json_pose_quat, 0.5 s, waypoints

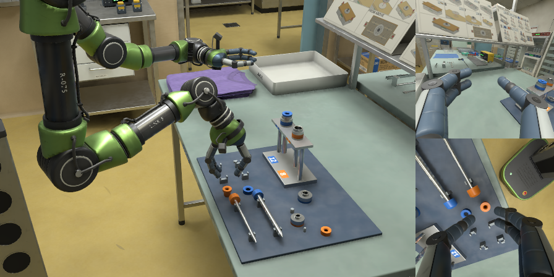R 429 -228 91, 0 0 -100, -79 61 0, 33, tips 0 -26 146, 12 25 147, -12 25 147. L 732 101 243, 72 -70 0, -70 -72 0, 45, tips 0 32 145, 12 -31 146, -12 -31 146. Base. Camera -81 -1025 735, 43 75 -50, 86 -51 -2
{"right": {"position": [0.429, -0.228, 0.091], "rotation": [0.001, -0.442, 0.897, 0.000], "gripper": 0.033, "thumb": [0.000, -0.026, 0.146], "index": [0.012, 0.025, 0.147], "middle": [-0.012, 0.025, 0.147]}, "left": {"position": [0.732, 0.101, 0.243], "rotation": [0.265, 0.654, -0.267, 0.656], "gripper": 0.045, "thumb": [0.000, 0.032, 0.145], "index": [0.012, -0.031, 0.146], "middle": [-0.012, -0.031, 0.146]}, "base": [0.000, 0.000, 0.000]}

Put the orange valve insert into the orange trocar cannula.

{"right": {"position": [0.429, -0.228, 0.048], "rotation": [0.000, -0.442, 0.897, 0.000], "thumb": [0.000, -0.026, 0.145], "middle": [-0.012, 0.024, 0.147]}, "left": {"position": [0.733, 0.101, 0.242], "rotation": [0.266, 0.654, -0.266, 0.656], "gripper": 0.046, "thumb": [0.000, 0.031, 0.146]}}
